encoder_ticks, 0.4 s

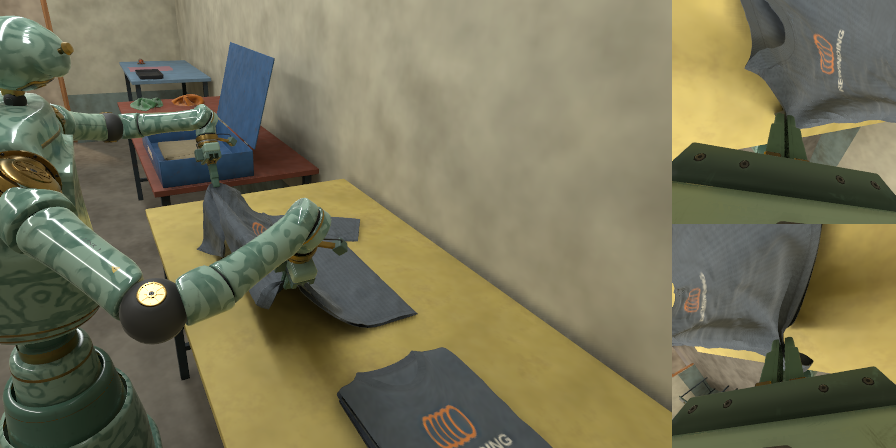R joints 59 56 -46 90 129 -107 60, 503 -302 173, 1 47 -88, 0 -88 -47, 5. L joints 63 59 -52 90 131 -102 57, 497 304 170, 0 -48 -88, 0 -88 48, 2. Torso joints 334. Base. Camera 207 -1067 726, 42 79 -45, 89 -45 4
2723,2687,1529,3068,3516,831,2731,5,2760,2717,1455,3073,3535,883,2695,2,334,0,0,2048

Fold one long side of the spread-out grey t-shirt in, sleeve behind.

2712,2763,1557,3145,3606,846,2741,7,2755,2795,1481,3152,3621,894,2708,0,334,0,0,2048
